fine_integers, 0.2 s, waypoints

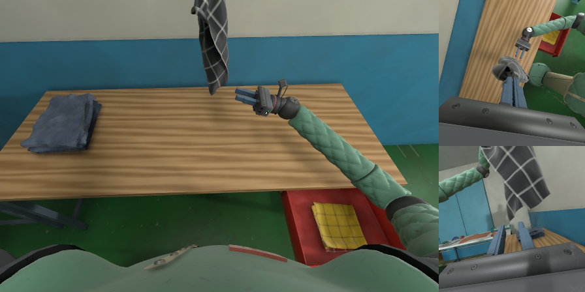R 677 -72 1142, 2 95 31, 100 -2 0, 27. L 712 41 1560, 4 -25 -97, -99 -16 0, 2. Base. Head 0 54. Camera 137 -2 1584, 58 0 -82, 0 -100 0
67698,-7247,114162,-9894,-9670,-13602,2698,71174,4080,156016,22536,-19221,2962,171,0,0,0,-8,9492

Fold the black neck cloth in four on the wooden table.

67511,-6181,114829,-9235,-8990,-13904,2698,71160,4088,157182,21343,-20401,2792,0,2,9,3,-9,9475
